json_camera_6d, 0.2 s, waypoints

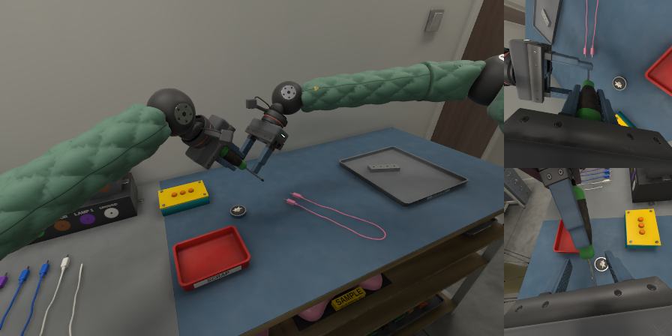R -12 -12 629, -52 85 -1, -62 -37 70, 62. L -43 -21 595, 52 40 76, -55 83 -6, 29. Base. Camera 487, -4 -86 -51
{"right": {"position": [-0.012, -0.012, 0.629], "rotation": [-0.590, -0.372, -0.717, -0.615, -0.368, 0.697], "gripper": 0.062}, "left": {"position": [-0.043, -0.021, 0.595], "rotation": [0.651, 0.388, -0.652, -0.555, 0.830, -0.060], "gripper": 0.029}, "base": [0.000, 0.000, 0.000]}

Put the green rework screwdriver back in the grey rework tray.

{"right": {"position": [-0.011, -0.012, 0.628], "rotation": [-0.589, -0.372, -0.717, -0.615, -0.369, 0.697], "gripper": 0.062}, "left": {"position": [-0.031, -0.022, 0.606], "rotation": [0.652, 0.389, -0.651, -0.554, 0.831, -0.058], "gripper": 0.010}, "base": [0.000, 0.000, 0.000]}
